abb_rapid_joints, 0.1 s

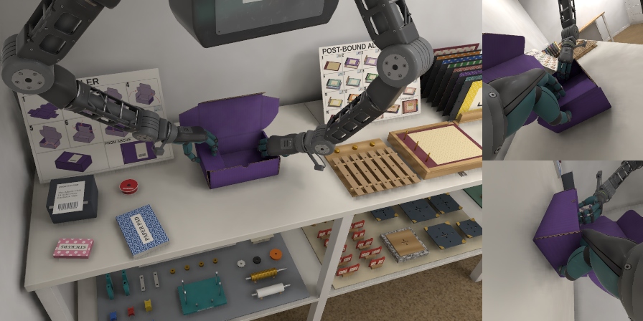R joints -48 13 -13 81 -30 33 -33, 117 -163 24, 68 -5 -73, 27 95 18, 5, tips 13 40 122, 21 58 123, 4 62 124, -12 65 121. L joints 27 45 -105 93 -23 13 38, 150 59 69, -2 -33 -94, 10 94 -33, 39, tips 16 -24 123, 21 -77 125, 4 -79 125, -13 -78 122. Torso joints 764. Base. Camera -752 426 908, 66 -36 -66, -46 -89 3
T_ROB_R: MoveAbsJ [-48.4,12.8,-13.3,80.8,-29.9,32.5,-32.9], vmax, fine, tool0;
T_ROB_R: g_MoveTo 4.7;
T_ROB_R: Set_thumb [13.5,40.2,122.0];
T_ROB_R: Set_index [21.4,57.7,123.2];
T_ROB_R: Set_middle [4.0,62.0,123.7];
T_ROB_R: Set_ring [-12.5,65.3,121.3];
T_ROB_L: MoveAbsJ [27.0,44.9,-104.6,93.4,-22.7,12.8,37.8], vmax, fine, tool0;
T_ROB_L: g_MoveTo 38.6;
T_ROB_L: Set_thumb [15.8,-24.3,123.0];
T_ROB_L: Set_index [21.1,-76.6,124.9];
T_ROB_L: Set_middle [3.8,-79.4,124.7];
T_ROB_L: Set_ring [-12.7,-78.5,121.8];
Set_torso [763.8];
Set_base [0.0,0.0,0.0];

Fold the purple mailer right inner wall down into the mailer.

T_ROB_R: MoveAbsJ [-47.2,10.8,-12.0,77.2,-30.0,36.2,-36.3], vmax, fine, tool0;
T_ROB_R: g_MoveTo 0.0;
T_ROB_R: Set_thumb [18.5,62.7,111.5];
T_ROB_R: Set_index [20.8,49.6,120.3];
T_ROB_R: Set_middle [4.1,58.6,122.6];
T_ROB_R: Set_ring [-12.3,61.3,120.1];
T_ROB_L: MoveAbsJ [30.8,42.2,-110.7,94.3,-23.6,3.1,40.3], vmax, fine, tool0;
T_ROB_L: g_MoveTo 47.4;
T_ROB_L: Set_thumb [14.8,-14.3,125.0];
T_ROB_L: Set_index [21.1,-78.1,126.0];
T_ROB_L: Set_middle [3.9,-77.7,125.6];
T_ROB_L: Set_ring [-12.7,-78.3,121.8];
Set_torso [762.5];
